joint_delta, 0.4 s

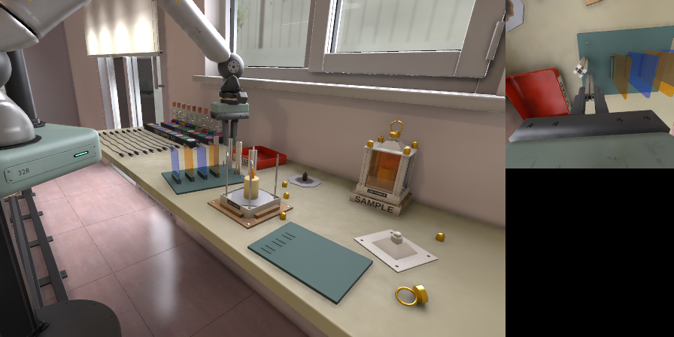R joints -59 44 -18 94 18 45 75, 430 399 844, 0 0 -100, -68 -73 0, 14. Torso joints 498. Base. Camera 715 -400 1052, -23 91 -33, 96 26 5

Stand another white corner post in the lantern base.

R488433479485473581517486 B500500500
